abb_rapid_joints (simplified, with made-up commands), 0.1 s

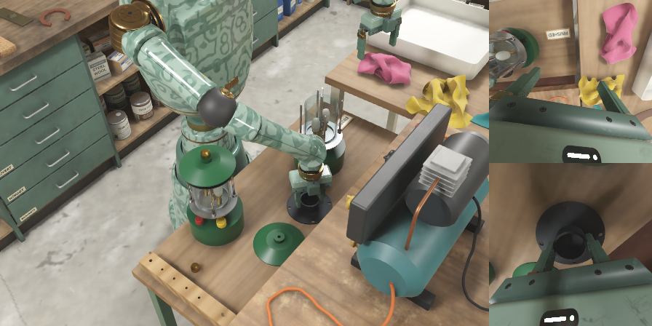R joints 80 8 -125 58 -99 59 -103, 509 -95 25, 0 1 -100, 65 76 1, 56. L joints 109 57 -107 104 127 -100 57, 461 304 308, 0 0 -100, 33 94 0, 110. Torso joints 389. Base. Camera 1049 -919 1209, -48 50 -72, 77 64 -6
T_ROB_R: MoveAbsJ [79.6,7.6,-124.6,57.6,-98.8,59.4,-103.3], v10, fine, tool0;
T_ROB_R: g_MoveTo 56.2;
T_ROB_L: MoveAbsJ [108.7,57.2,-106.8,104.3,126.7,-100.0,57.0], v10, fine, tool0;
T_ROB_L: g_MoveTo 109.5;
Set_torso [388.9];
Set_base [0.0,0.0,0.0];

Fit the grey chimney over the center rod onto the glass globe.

T_ROB_R: MoveAbsJ [82.5,9.1,-124.7,62.0,-99.2,60.4,-101.4], v200, fine, tool0;
T_ROB_R: g_MoveTo 46.3;
T_ROB_L: MoveAbsJ [108.7,57.2,-106.8,104.4,126.7,-100.0,57.0], v10, fine, tool0;
Set_base [0.1,-0.1,0.0];
